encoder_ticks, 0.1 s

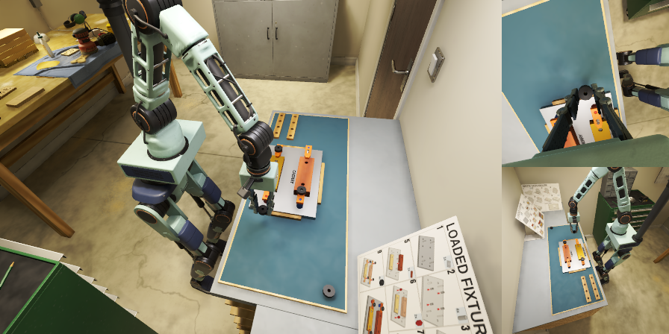R joints 21 22 0 121 0 36 -111, 409 -144 98, 1 0 -100, -100 0 -1, 30. Torso joints 403. Base. Camera 550 -608 786, -23 66 -72, 96 25 -8
2281,2299,2045,3429,2052,2459,781,30,403,0,0,2048

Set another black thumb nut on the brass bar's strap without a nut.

2264,2259,2126,3464,2008,2471,626,22,403,0,0,2048
